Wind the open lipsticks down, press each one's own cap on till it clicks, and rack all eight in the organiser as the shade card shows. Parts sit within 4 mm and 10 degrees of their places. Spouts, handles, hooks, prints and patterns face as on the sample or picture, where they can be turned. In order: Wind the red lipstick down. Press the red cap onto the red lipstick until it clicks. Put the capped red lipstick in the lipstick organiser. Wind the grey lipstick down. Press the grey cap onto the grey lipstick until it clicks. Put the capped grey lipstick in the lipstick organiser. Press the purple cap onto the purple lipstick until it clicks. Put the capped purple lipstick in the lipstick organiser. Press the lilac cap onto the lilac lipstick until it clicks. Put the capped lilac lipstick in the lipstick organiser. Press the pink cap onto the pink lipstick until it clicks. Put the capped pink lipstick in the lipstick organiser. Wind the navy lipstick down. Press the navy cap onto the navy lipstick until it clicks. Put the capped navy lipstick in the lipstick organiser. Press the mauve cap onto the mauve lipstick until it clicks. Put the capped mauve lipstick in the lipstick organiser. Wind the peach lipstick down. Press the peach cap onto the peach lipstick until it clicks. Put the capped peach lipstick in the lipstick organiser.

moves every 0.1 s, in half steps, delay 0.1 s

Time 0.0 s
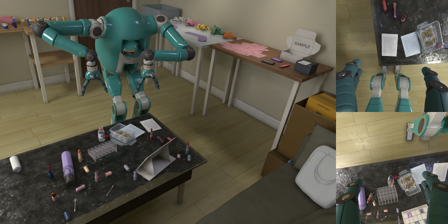C531 R395685608500600500587500550126t500425646i512574647m488574647e328593611 L478686633501600500414501449126t500575645i512426647m488426647e543633668

hold
B500500503
B499500510
B498501520
B497501531
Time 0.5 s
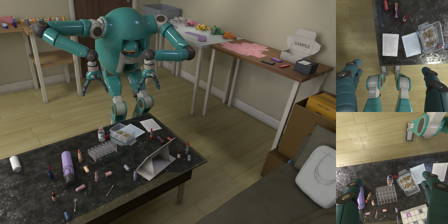C531 R398685608500600500585500553126t500425646i512574647m488574647e331593608 L480686634501600500415501447126t500575645i512426647m488426647e544633672

B495501541
B494501550
B494502556
B494502563
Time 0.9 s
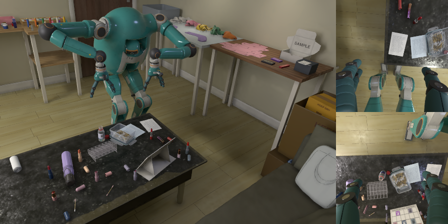C531 R412685606500600500576500564126t500425646i512574647m488574647e347593597 L490686645501600500424501435126t500575645i512426647m488426647e548633692

B493502570
B492502574
B492502576
B492501578
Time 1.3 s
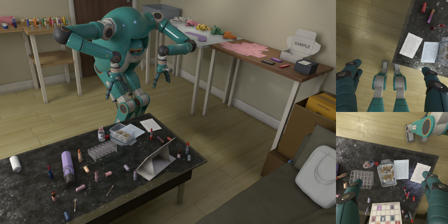C531 R436685609500600500560500580126t500425646i512574647m488574647e373593585 L503686663501600500441501420126t500575645i512426647m488426647e548633722

B492501579
B492502578
B492502574
B492502571
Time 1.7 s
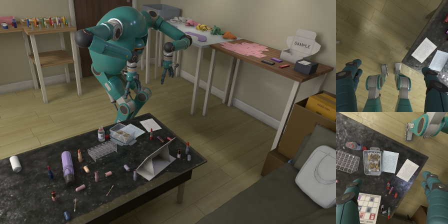C531 R459685616500600500539500592126t500425646i512574647m488574647e404593578 L511686686501600500462500408126t500575645i512426647m488426647e542633753

B493502566
B494502560
B494501553
B495501544
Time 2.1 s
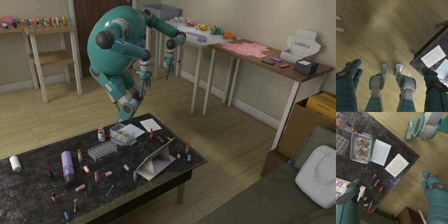C531 R475685626500600500521500598126t500425646i512574647m488574647e429593579 L514686704500600500480500402126t500575645i512426647m488426647e531633776

B496501534
B498501525
B499501516
hold
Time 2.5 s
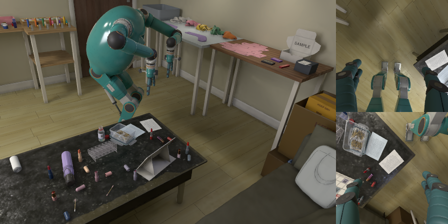C531 R482685632500600500513500599126t500425646i512574647m488574647e439593580 L514686712500600500488501401126t500575645i512426647m488426647e525633786

hold
Rt500501500i500499500m500499500 L502500502500498500500t500499500i500501500m500501500 B500500500
R502506492500492500500t500509500i500491500m500491500 L510502514500490498500t500491500i500509500m500509500
R503512482500484500500t500512500i500488500m500488500 L518506532501480494500t500488500i500512500m500512500
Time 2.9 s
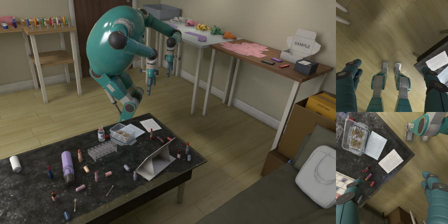C531 R482686631500600500511500599125t500428646i512570647m488570647e440593581 L515687714501600501491501400126t500572646i512429647m488429647e525633787

R506520471500472500500t500511499i500489499m500489499 L535510560502462490500t500489500i500511500m500511500
R506528458500460500500t500508499i500490499m500490499 L551512583500444488500t500492500i500511500m500511500
R507534452500454500500t500506500i500489500m500489500 L559514595499436485500t500494500i500511500m500511500
R508538451500452500500t500506500i500488500m500488500 L560516599497434483500t500494500i500511500m500511500
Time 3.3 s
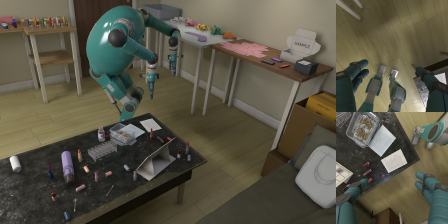C531 R483691623500600500483500599098t500441645i512555646m488555646e439590581 L525689731509600503529500404098t500559646i512445647m488445647e521633804

R508538451500452500500t500506500i500488500m500488500 L562516602496432481500t500494500i500511500m500511500
R508538451500452498500t500507500i500488500m500488500 L561516604496432481500t500493500i500511500m500511500
R509538453500454498500t500508500i500488500m500488500 L562516602491434482500t500492500i500511500m500511500
R507540452500454500500t500509500i500488500m500488500 L562516600489434482500t500492500i500511500m500511500
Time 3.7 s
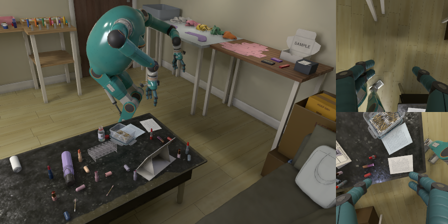C531 R485700612500600500449500586075t500449646i512541647m488541647e438593580 L539693753521598505572488432076t500551646i512458647m488458647e512631823

R507542452500454500500t500509500i500488500m500488500 L562516600490434480500t500491500i500512500m500512500
R509542455500454500500t500509500i500488500m500488500 L562516602488436479500t500491500i500512500m500512500
R509544455498454500500t500509500i500488500m500488500 L561518604484436479500t500491500i500512500m500512500e453482556
R509544455498456498500t500512500i500495500m500495500 L560516599482438478500t500489500i500506500m500506500
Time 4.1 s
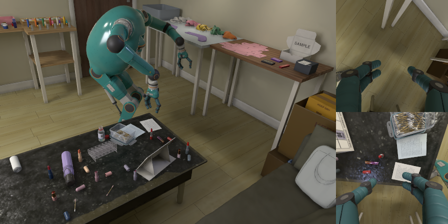C531 R487709601499600500423500564049t500460646i512526647m488526647e437600580 L553696776532594509592471476051t500540646i512472647m488472647e501628836

R507548454500456498500t500512500i500495500m500495500 L562516602480436478500t500488500i500506500m500506500
R506552456500456500500t500512500 L560516601478438477500t500487500
R508558461500460500500t500503499i500496499m500496499 L559516597478442477500t500497499i500504499m500504499
R507562465500464498500t500510497i500490498m500490498 L556514592478446477500t500489496i500510497m500510497
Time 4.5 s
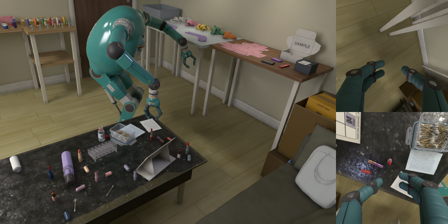C531 R488721591500600500407499536032t500473645i512522646m488522646e437610580 L567700798543590512586455525033t500527646i512477647m488477647e492627844

R505550476500476498500t500502500i500499500m500499500 L540510567483460482500t500496499i500502499m500502499e482502511
R504532491498490500500t500509498i500496499m500496499 L525506541490474490500t500490498i500506499m500506499e493498505
R500516498t500500501i500505501m500505501 L512504521495488495500t500501501i500496501m500496501
Lt500502501
